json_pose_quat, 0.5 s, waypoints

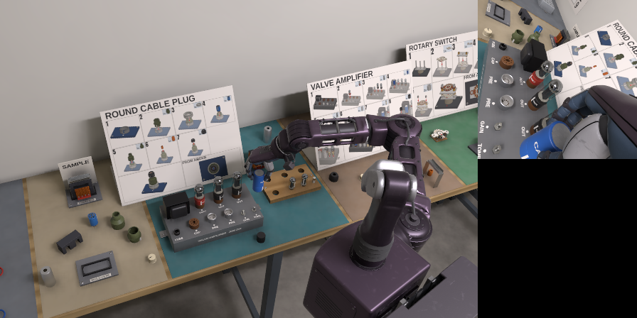R 507 -126 167, 0 -1 -100, 80 60 -1, 24, tips 13 20 104, 21 57 105, 4 57 105, -9 34 48, -18 34 44. Base. Camera -213 533 1162, 56 -45 -69, -60 -80 4
{"arm": {"position": [0.507, -0.126, 0.167], "rotation": [0.001, 0.449, 0.894, -0.004], "gripper": 0.024, "thumb": [0.013, 0.020, 0.104], "index": [0.021, 0.057, 0.105], "middle": [0.004, 0.057, 0.105], "ring": [-0.009, 0.034, 0.048], "little": [-0.018, 0.034, 0.044]}, "base": [0.000, 0.000, 0.000]}

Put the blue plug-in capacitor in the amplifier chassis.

{"arm": {"position": [0.542, 0.057, 0.162], "rotation": [-0.001, 0.656, 0.755, 0.000], "gripper": 0.009, "thumb": [0.016, 0.048, 0.094], "index": [0.018, 0.042, 0.100], "middle": [0.004, 0.043, 0.099], "little": [-0.017, 0.034, 0.044]}}
